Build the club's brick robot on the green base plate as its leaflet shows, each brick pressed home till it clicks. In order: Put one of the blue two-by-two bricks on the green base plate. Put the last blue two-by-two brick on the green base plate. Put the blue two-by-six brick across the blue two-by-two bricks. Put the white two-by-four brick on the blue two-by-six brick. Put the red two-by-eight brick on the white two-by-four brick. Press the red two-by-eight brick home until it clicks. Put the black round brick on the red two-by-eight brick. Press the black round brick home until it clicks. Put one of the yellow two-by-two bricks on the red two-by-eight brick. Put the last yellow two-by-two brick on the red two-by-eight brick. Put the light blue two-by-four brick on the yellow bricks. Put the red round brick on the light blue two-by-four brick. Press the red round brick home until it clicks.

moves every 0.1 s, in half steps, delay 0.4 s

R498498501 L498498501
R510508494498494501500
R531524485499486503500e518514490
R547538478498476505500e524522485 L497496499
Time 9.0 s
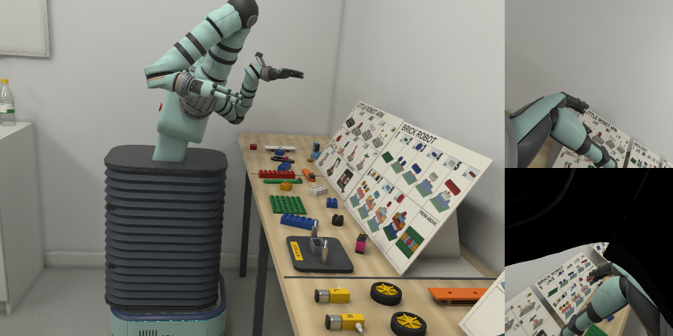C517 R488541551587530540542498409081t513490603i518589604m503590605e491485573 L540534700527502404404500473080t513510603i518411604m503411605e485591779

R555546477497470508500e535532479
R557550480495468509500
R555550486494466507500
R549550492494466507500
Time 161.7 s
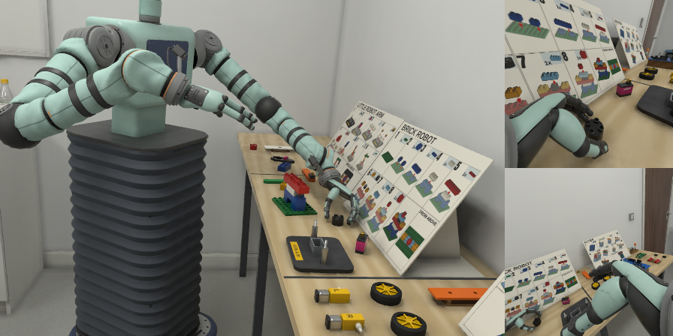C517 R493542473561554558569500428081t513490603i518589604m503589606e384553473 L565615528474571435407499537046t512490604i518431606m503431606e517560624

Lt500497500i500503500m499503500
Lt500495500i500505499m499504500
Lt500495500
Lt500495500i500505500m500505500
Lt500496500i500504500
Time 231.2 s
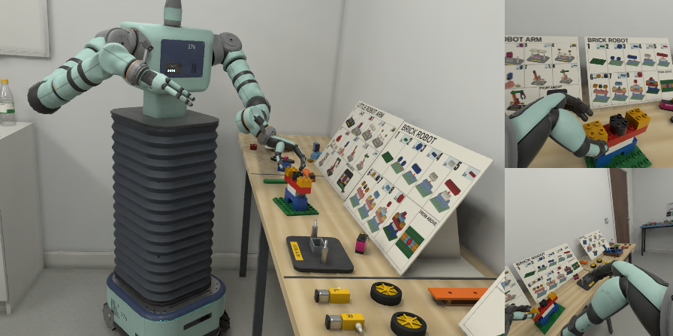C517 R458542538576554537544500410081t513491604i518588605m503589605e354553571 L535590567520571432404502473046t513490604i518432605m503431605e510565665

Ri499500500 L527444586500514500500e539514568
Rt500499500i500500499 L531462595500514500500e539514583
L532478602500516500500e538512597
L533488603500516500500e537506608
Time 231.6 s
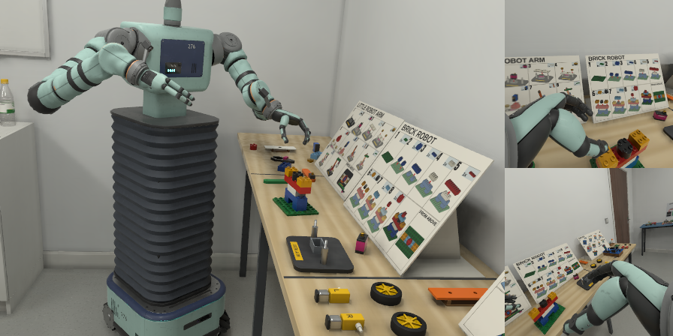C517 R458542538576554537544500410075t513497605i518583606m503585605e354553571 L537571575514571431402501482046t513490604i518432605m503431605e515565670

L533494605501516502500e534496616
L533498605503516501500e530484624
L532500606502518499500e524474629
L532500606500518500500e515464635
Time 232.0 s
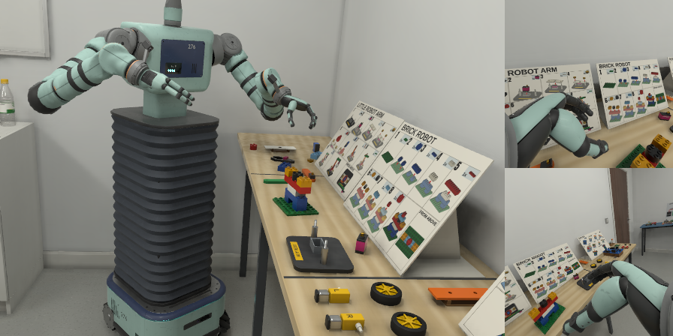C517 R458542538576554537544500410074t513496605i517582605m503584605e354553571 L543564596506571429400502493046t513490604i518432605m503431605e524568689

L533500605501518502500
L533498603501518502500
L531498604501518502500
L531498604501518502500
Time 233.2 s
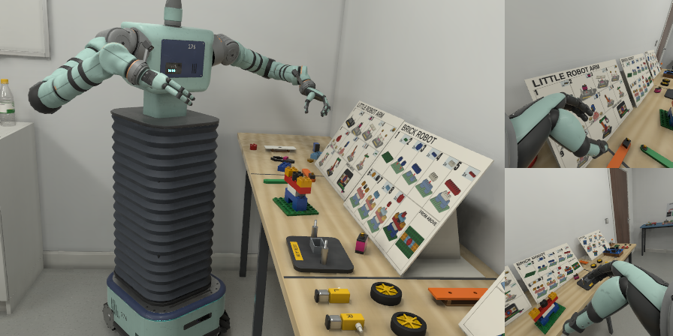C517 R458542539576554537544500410075t513496605i518583605m503584605e354553571 L562564662478572434405501532046t513490604i518432605m503431605e521534767

L528524597500518500500
L525538591501518502500
L521558580501516502500
L517576567501516502500
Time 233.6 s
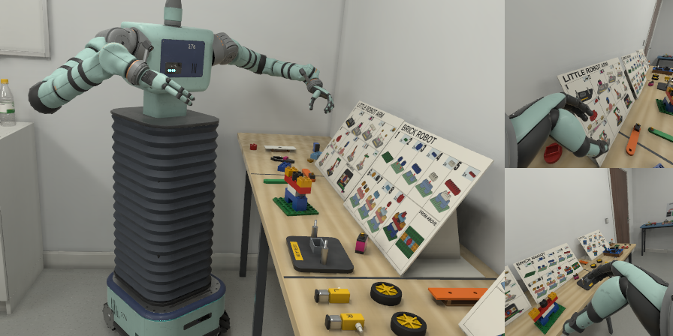C517 R458542538576554537544500410075t513496605i518583605m503584605e354553571 L571565688469572438411501545046t513490604i518431605m503431605e511530775

L513590547503516501500
L508598529502514499500
L502594514502512499500
L500582504502510499500
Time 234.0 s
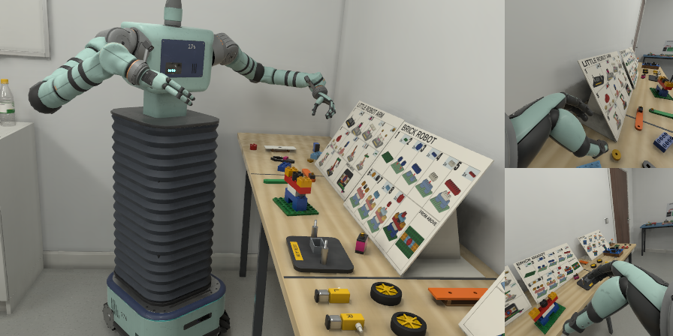C517 R458542539576554537544500410075t513496605i518583605m503584605e354553571 L576575707462572442417501555046t513490604i518431605m503431605e507540775

L498560501502508499500
L497538499
L497518499502502499500
hold
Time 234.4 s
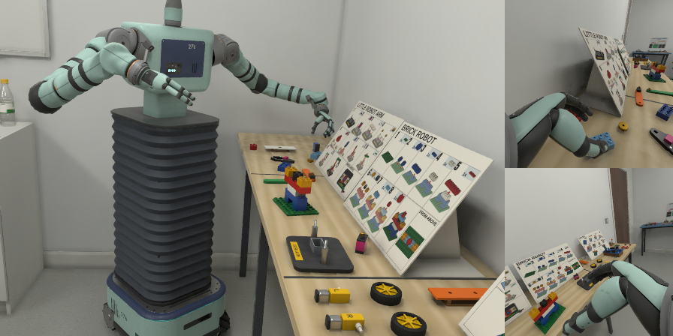C517 R458542539575554537544500410075t513496605i518583605m503584605e354553571 L578596713456572446423501564046t513490604i518431605m503431605e510551767

hold
hold
hold
hold
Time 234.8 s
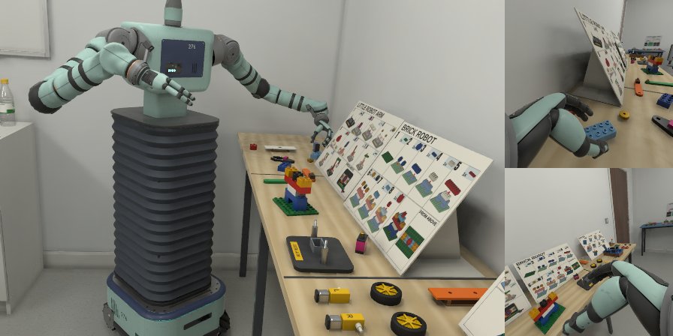C517 R458542538575554537544500410075t513496605i518583605m503584605e354553571 L578604713454572448425501566046t513490604i518431605m503431605e512556761

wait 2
R496496500
hold
L497496499
R498498501
L498500496
L502518480500498500500
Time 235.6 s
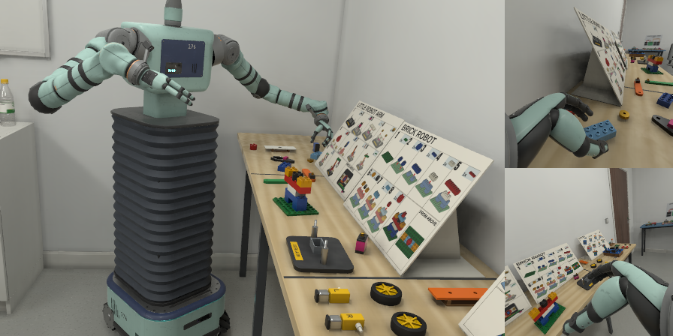C517 R458542538576554537544500410075t513496605i518583605m503584605e354553571 L578604713454572448425500566046t513490604i518431605m503431605e512556762

L508536462
L504538468500498500500
L495532483
L491522493
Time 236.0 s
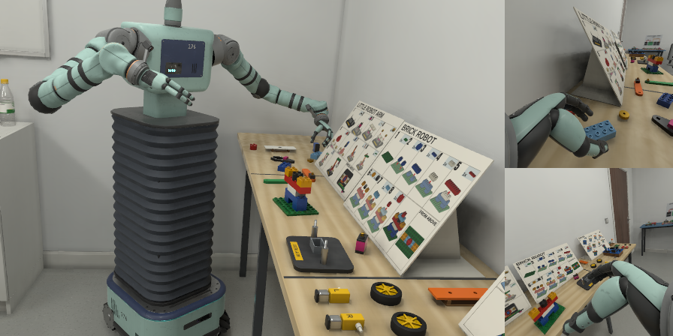C517 R458542538576554537544500410075t513496605i518583605m503584605e354553571 L578604713454572448425500566046t513490604i518431605m503431605e512556761

L492514497
hold
L498500501
Lt500497500i500503500m500502500
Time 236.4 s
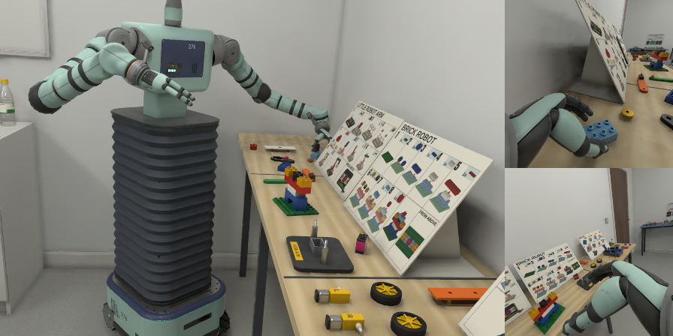C517 R458542538575554537544500410075t513496605i518583605m503584605e354553571 L579613706454572447424500565046t513490604i518431605m503431605e514561756

Lt500495500i500505500m500504500
hold
Lt500495500i500505500m500504501
Lt500496500i500505500m500504501
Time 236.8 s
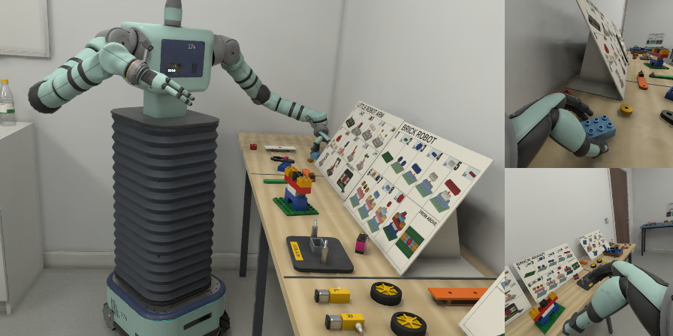C517 R458542538576554537544500410075t513496605i518583605m503584605e354553571 L578615705455572447424500565046t513490604i518431605m503431605e513562755

Lt500496500i500505500m500504500
Lt500496500i500505500m500505500
Lt500496500i500505500m500506500
Lt500501500i499500500
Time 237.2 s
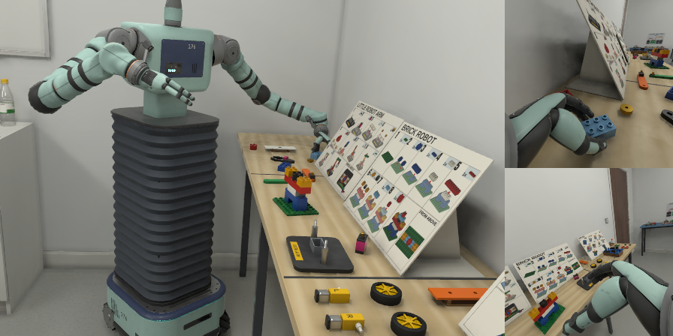C517 R458542538576554537544500410075t513496605i518583605m503584605e354553571 L578615705455572447424500565037t513485604i518436605m504435605e513562755

Lm500505500
Lt500495499i500503499m500501499
Lt500489498i500506499m500501499
Lt500487498i500507499m500501499
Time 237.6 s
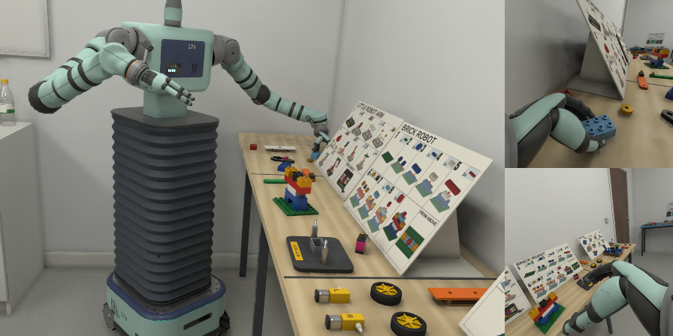C517 R458542538576554537544500410075t513496605i518583605m503584605e354553571 L578615705455572447424500565029t513482605i518441606m504440605e513562755

Lm500502499
Lt501491498
Lt501493499i500505499
hold
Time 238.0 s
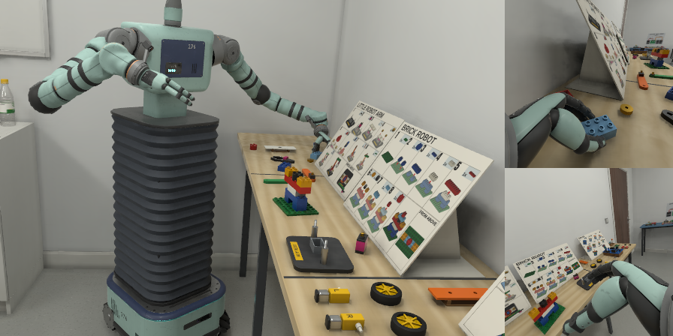C517 R458542538576554537544500410075t513496605i518583605m503584605e354553571 L578615705455572447424500565028t513483605i518442605m504441605e513562755

L497494499
L492472497500498500500
L481448491500496500500
L457440475500492500500
L435442458500488500500t501491498i499506498
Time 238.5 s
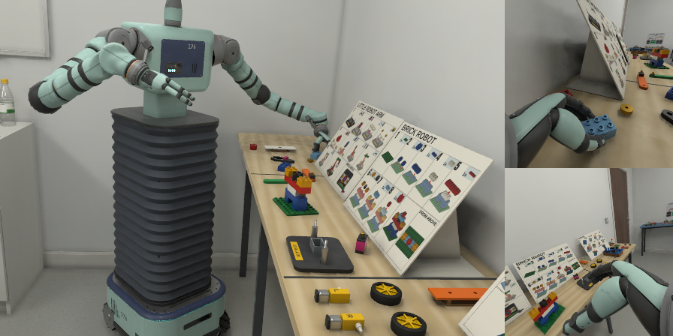C517 R458542538576554537544500410075t513496605i518583605m503584605e354553571 L578615705455572447424500565028t513482605i518442606m504441605e513562755

L423446450498486501500t501490498i499507498
L421452446498486501500m500503499
L429452439498484501500
L441446432498484501500
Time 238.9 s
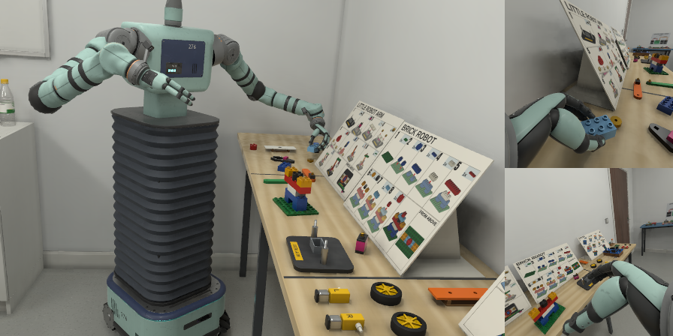C517 R458542538575554537544500410075t513496605i518583605m503584605e354553571 L573607702457573446422500563028t513482605i518442606m504441605e508559762

L465440426498484501500
L491438421498484501500
L515436422498484501500e552504469
L532438426498486501500
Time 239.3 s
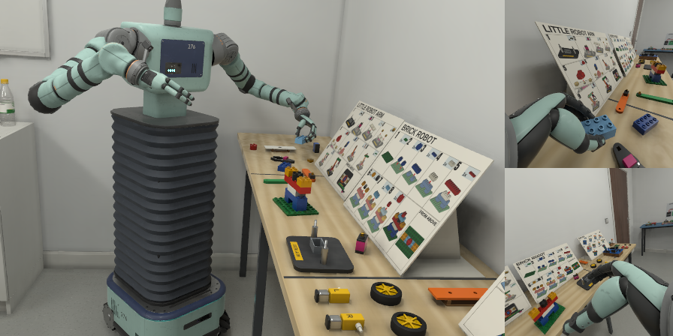C517 R458542538576554537544500410075t513496605i518583605m503584605e354553571 L556594688464573442414499552027t513481605i517442605m504441605e497553773

L543444432498486501500
L545450442498488501500
L527468467499494498500
L508488492499498498500
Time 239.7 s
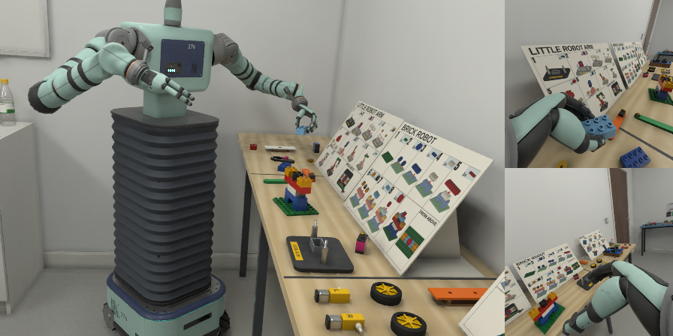C517 R458542538576554537544500410075t513496605i518583605m503584605e354553571 L556581670471573437409500541027t513481605i517442605m504441605e506548771

Lt501492498i500506499m500502500
Lt500493499i500505499
hold
hold
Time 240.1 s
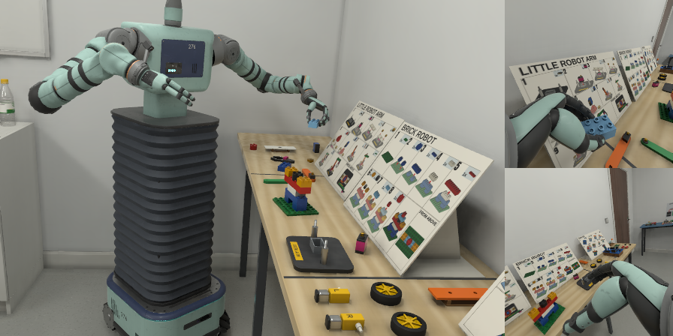C517 R458542538575554537544500410075t513496605i518583605m503584605e354553571 L564573660475572436407500535027t513481605i517442605m504441605e517549762

hold
L498498501
L498498501
hold
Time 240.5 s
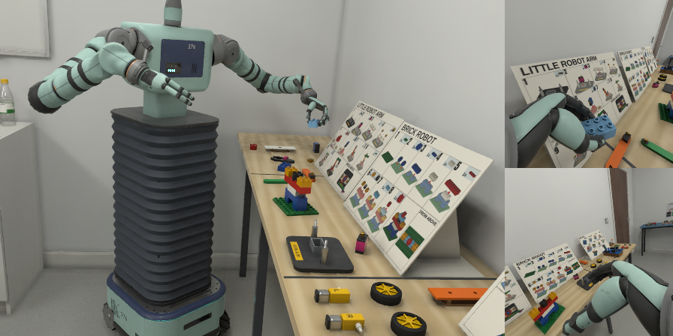C517 R458542538576554537544500410075t513496605i518583605m503584605e354553571 L563573660475572435406500535028t513482605i517442605m504441605e517550762

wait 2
B502495502
B506487506
B510479510
B514471514
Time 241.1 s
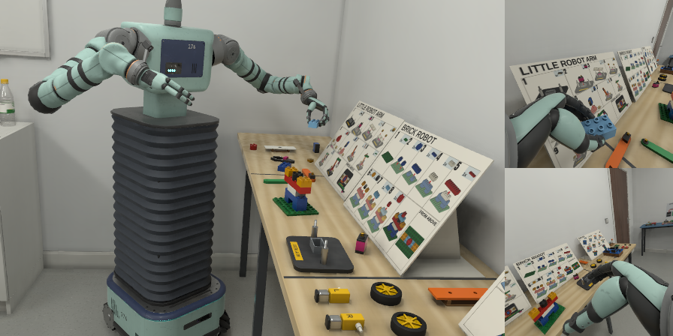C517 R458542538576554537544500410075t513496605i518583605m503584605e354553571 L564573660475572435406500535028t513482605i517442605m504441605e517550762

B518463517
B521456520
B524451523
B526446526
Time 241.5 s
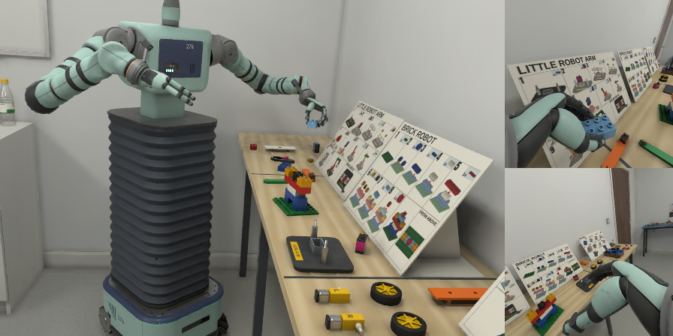C517 R459541535575554538546499411075t513496605i518583605m503584605e354553564 L562573658476572434406500534028t513482605i517442605m504441605e514550758

B528443527
B529441528
B530440529
B530441528
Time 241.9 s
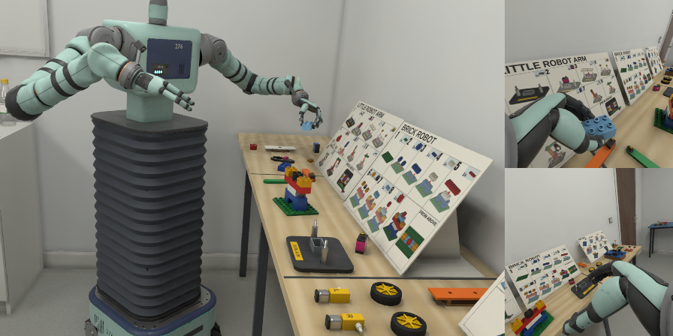C517 R460542514572554544552500415075t513496605i518583605m503584605e354553540 L554573644481572433404500527028t513482605i517442605m504441605e501550743

B528443527
B526445526
B524450524
B522455521
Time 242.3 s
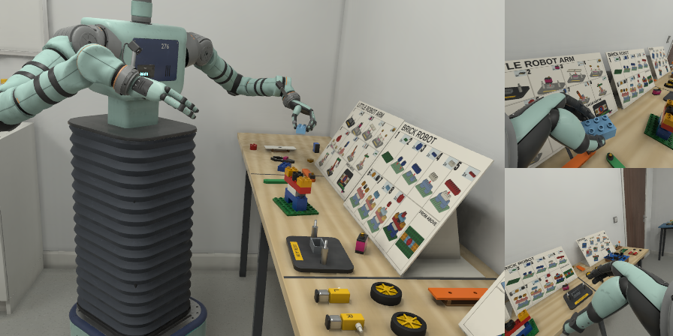C517 R465542489568554550559500420075t513496605i518583605m503584605e357553507 L547573628487572432402500518028t513482605i517442605m504441605e486550722

B519462518
B515469515
B511477511
B507486506
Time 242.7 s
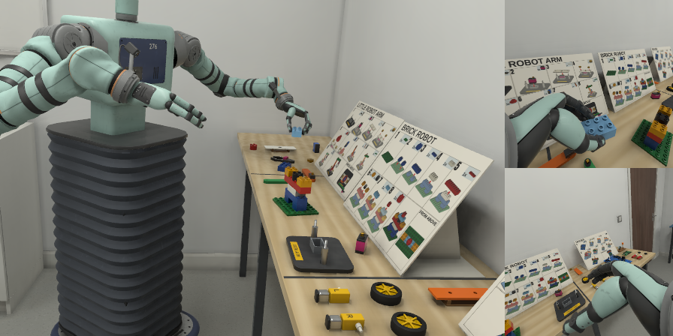C517 R470542468564554555566500424075t513496605i518583605m503584605e361553477 L542573612493572431401500510028t513482605i517442605m504441605e473550702

hold
hold
hold
hold
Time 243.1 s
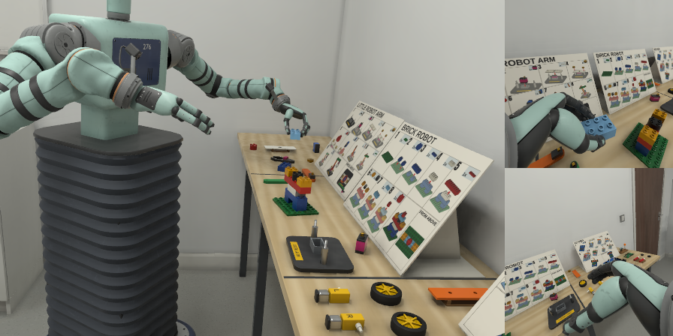C517 R474542456561554558569500427075t513496605i518583605m503584605e365553459 L540573604496572431400500506028t513482605i517442605m504441605e466550689

hold
hold
hold
hold
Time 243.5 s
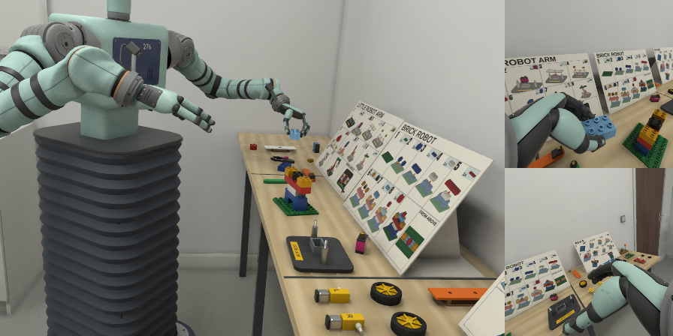C517 R474542457561554558569500427075t513496605i518583605m503584605e366553457 L540573605496572431400500506028t513482605i517442605m504441605e465550688

hold
hold
L497498471500496500500
L496500439500490500500
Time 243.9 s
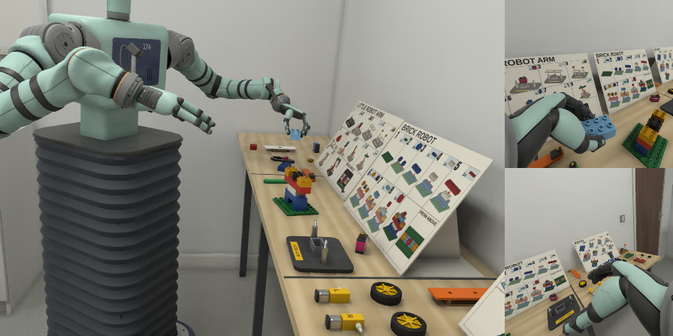C517 R474542457561554558569500427075t513496605i518583605m503584605e366553457 L540573604496572431400500506028t513482605i517442605m504441605e466550688

L495500415500484500500
L493500401500478500500t502492498i500506499
L490498394499476498500t502491498e533580393
L490500394499476498500t502490498i500507499m500503499
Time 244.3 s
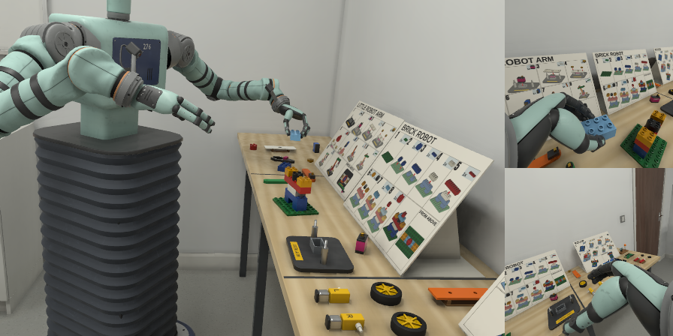C517 R474542457561554558569500427075t513496605i518583605m503584605e366553457 L539574600497572431400500504028t513482605i517442605m504441605e467551686

L491506395500476500500t501490498
L492512399500478500500i500508498
L492526419501482497500t500490498
L494540444501488497500
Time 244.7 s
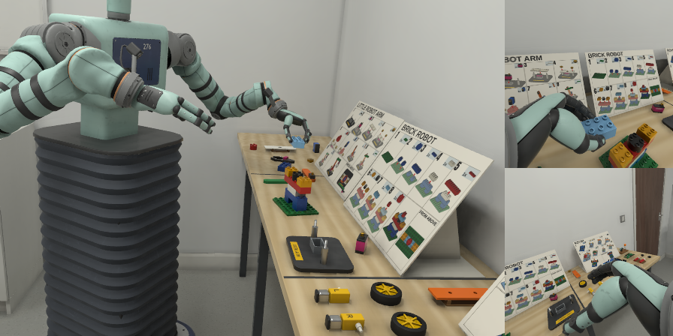C517 R474542457561554558569500427075t513496605i518583605m503584605e366553457 L539575577508572431401500488027t514481604i517441605m504441605e474567668

L495542474500494500500e491512478
L498534494
L500518504t500492499i500506499
Lt500493499i500505499m500502500
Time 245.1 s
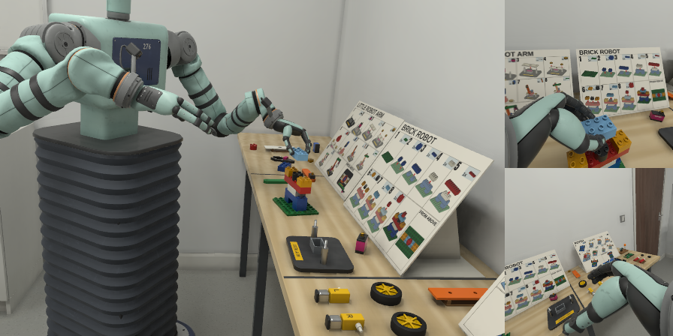C517 R474542456561554558569500427075t513496605i518583605m503584605e366553458 L538580557519572433404500473027t514481604i518442605m503441605e477578643

L499500503
hold
Lm500502499
L499496503
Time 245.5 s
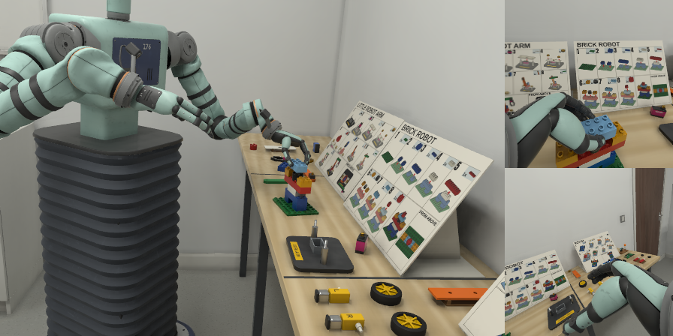C517 R474542457561554558569500427075t513496605i518583605m503584605e365553457 L538586555520572434404500471027t513482605i518442605m503441605e475580640

hold
hold
hold
hold
